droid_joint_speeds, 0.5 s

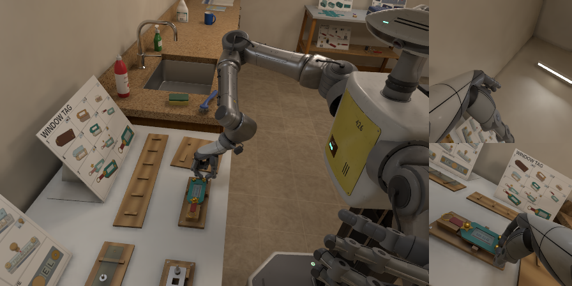R joints 81 55 -93 128 -142 71 -66, 504 -116 50, 3 17 -98, 99 -10 1, 0, tips 18 41 123, 19 62 124, 7 47 73, -11 45 65. L joints 0 40 79 140 -97 69 -106, 341 427 492, 80 -60 4, -55 -75 -37, 104, tips 9 10 133, 25 -112 135, 7 -113 135, -11 -113 131. Torso joints 738. Base. Camera 508 642 765, -3 -80 -59, -100 -1 6

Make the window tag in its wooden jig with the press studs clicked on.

[-0.03, -0.01, -0.01, -0.01, -0.04, 0.00, 0.01, 1.00, 0.000, 0.000, 0.000, 0.000, 0.000, 0.000, 0.000, 0.000, 0.000, 0.000, 0.000, 0.000, 0.00, 0.00, 0.00, 0.00, 0.00, 0.00, 0.00, 0.00, 0.000, 0.000, 0.000, 0.000, 0.000, 0.000, 0.000, 0.000, 0.000, 0.000, 0.000, 0.000, 0.000, 0.000, 0.000, 0.000]
